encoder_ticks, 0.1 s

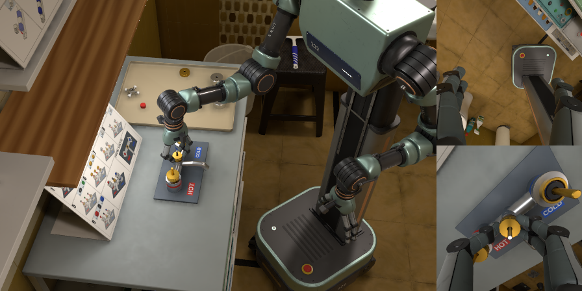R joints 23 -5 81 -5 -104 169, 539 -206 933, 0 0 -100, -98 -20 0, 21, tips 0 -20 145, 12 18 146, -12 18 146. L joints -32 6 130 7 -98 91, 243 249 896, -1 -2 -100, -7 -100 2, 126, tips 0 75 145, 12 -74 147, -12 -74 147. Torso joints 854. Base. Camera 996 778 2244, -34 -55 -76, -84 54 -1
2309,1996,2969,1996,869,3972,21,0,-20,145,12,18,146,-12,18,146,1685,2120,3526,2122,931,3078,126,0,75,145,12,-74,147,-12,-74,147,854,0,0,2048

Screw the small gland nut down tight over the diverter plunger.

2309,1995,2968,1995,868,3932,16,0,-21,145,12,19,146,-12,19,146,1685,2120,3526,2122,931,3078,126,0,75,145,12,-74,147,-12,-74,147,854,0,0,2048
